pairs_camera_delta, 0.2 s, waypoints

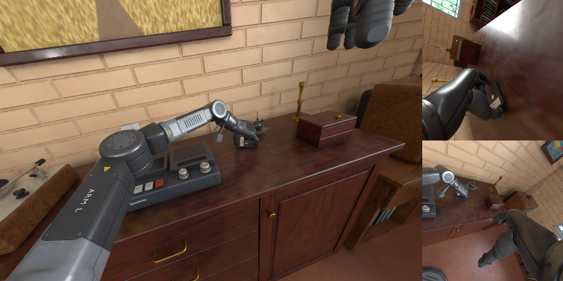R 131 -100 133, 15 88 46, 49 -47 73, 96, tips 15 -12 123, 21 106 124, 4 106 125, -13 107 122, -28 104 102. L 156 16 629, 23 57 79, -96 3 27, 39, tips 14 -9 124, 15 -83 125, 6 -44 67, -10 -40 59, -21 -39 54. Camera 342, -15 -87 -46

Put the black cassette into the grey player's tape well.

R: position x=+0 y=+0 z=+1 rotation rx=+0.1 ry=+0.0 rz=+0.0 | L: position x=-9 y=-14 z=-9 rotation rx=-0.3 ry=-1.5 rz=-0.3 grip=-15 thumb thumb_x=+2 thumb_y=-13 thumb_z=-1 index index_x=+2 index_y=+14 index_z=-1 middle middle_x=+0 middle_y=+0 middle_z=-3 ring ring_x=+0 ring_y=+0 ring_z=-1 little little_x=+0 little_y=-1 little_z=-2
